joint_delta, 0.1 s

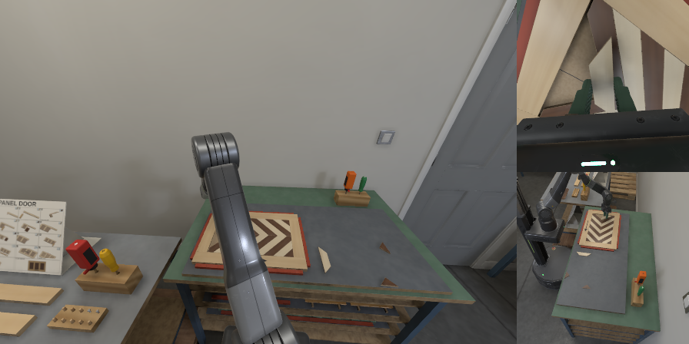R joints -30 48 80 0 52 -7, 560 208 869, 0 -1 -100, 60 -80 0, 30. Torso joints 448. Base. Camera -77 9 1517, 88 6 -47, 7 -100 0

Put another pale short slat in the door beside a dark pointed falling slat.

R478517471505510449470 B500500500
